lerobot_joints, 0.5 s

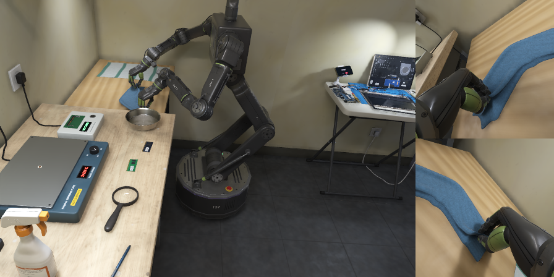R joints 53 41 -76 100 30 -56 54, 523 -135 27, 5 2 -100, 97 26 5, 1, tips 16 34 123, 22 48 124, 4 50 125, -13 53 122, -29 55 110. L joints 24 29 -50 115 1 -90 66, 449 136 28, 5 0 -100, -97 -25 -5, 0, tips 15 -38 122, 21 -50 125, 4 -47 124, -13 -52 122, -29 -55 110. Torso joints 411. Base. Camera 333 1665 876, -13 -82 -56, -99 9 10
{"right_j1.pos": 52.7, "right_j2.pos": 41.2, "right_j3.pos": -76.1, "right_j4.pos": 100.0, "right_j5.pos": 29.8, "right_j6.pos": -55.8, "right_j7.pos": 53.8, "right_grip.pos": 1, "right_thumb_x.pos": 16.4, "right_thumb_y.pos": 33.6, "right_thumb_z.pos": 123.0, "right_index_x.pos": 22.1, "right_index_y.pos": 48.5, "right_index_z.pos": 124.5, "right_middle_x.pos": 4.5, "right_middle_y.pos": 50.0, "right_middle_z.pos": 124.6, "right_ring_x.pos": -13.2, "right_ring_y.pos": 52.9, "right_ring_z.pos": 122.1, "right_little_x.pos": -28.8, "right_little_y.pos": 54.5, "right_little_z.pos": 110.1, "left_j1.pos": 24.1, "left_j2.pos": 28.8, "left_j3.pos": -49.9, "left_j4.pos": 114.9, "left_j5.pos": 1.0, "left_j6.pos": -90.5, "left_j7.pos": 66.4, "left_grip.pos": 0, "left_thumb_x.pos": 14.9, "left_thumb_y.pos": -38.1, "left_thumb_z.pos": 121.7, "left_index_x.pos": 20.8, "left_index_y.pos": -49.8, "left_index_z.pos": 125.1, "left_middle_x.pos": 4.3, "left_middle_y.pos": -47.5, "left_middle_z.pos": 123.5, "left_ring_x.pos": -13.1, "left_ring_y.pos": -52.5, "left_ring_z.pos": 122.0, "left_little_x.pos": -28.8, "left_little_y.pos": -54.6, "left_little_z.pos": 110.1, "t1.pos": 411.2, "forward.pos": 0.0, "left.pos": 0.0, "turn_left.pos": 0.0}

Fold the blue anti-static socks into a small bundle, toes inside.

{"right_j1.pos": 52.8, "right_j2.pos": 41.1, "right_j3.pos": -76.1, "right_j4.pos": 100.0, "right_j5.pos": 29.8, "right_j6.pos": -55.8, "right_j7.pos": 53.8, "right_grip.pos": 37, "right_thumb_x.pos": 15.4, "right_thumb_y.pos": 21.2, "right_thumb_z.pos": 124.6, "right_index_x.pos": 20.6, "right_index_y.pos": 71.5, "right_index_z.pos": 125.2, "right_middle_x.pos": 4.1, "right_middle_y.pos": 71.1, "right_middle_z.pos": 125.5, "right_ring_x.pos": -12.0, "right_ring_y.pos": 72.0, "right_ring_z.pos": 121.4, "right_little_x.pos": -27.8, "right_little_y.pos": 73.5, "right_little_z.pos": 109.4, "left_j1.pos": 24.1, "left_j2.pos": 28.7, "left_j3.pos": -49.9, "left_j4.pos": 114.8, "left_j5.pos": 0.9, "left_j6.pos": -90.4, "left_j7.pos": 66.4, "left_grip.pos": 37, "left_thumb_x.pos": 15.0, "left_thumb_y.pos": -22.4, "left_thumb_z.pos": 124.5, "left_index_x.pos": 21.0, "left_index_y.pos": -72.5, "left_index_z.pos": 125.6, "left_middle_x.pos": 3.8, "left_middle_y.pos": -72.4, "left_middle_z.pos": 125.0, "left_ring_x.pos": -13.0, "left_ring_y.pos": -72.3, "left_ring_z.pos": 121.1, "left_little_x.pos": -27.8, "left_little_y.pos": -73.6, "left_little_z.pos": 109.1, "t1.pos": 411.2, "forward.pos": 0.0, "left.pos": 0.1, "turn_left.pos": 0.0}
